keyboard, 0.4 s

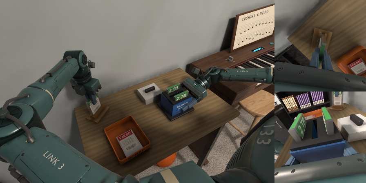R 142 514 473, -84 34 -42, -45 0 89, 88. L -233 464 456, 0 100 1, 91 0 -41, 9. Base. Camera 553, -5 68 73, 100 8 0

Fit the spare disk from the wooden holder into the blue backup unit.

R> x10 L> r10 x9
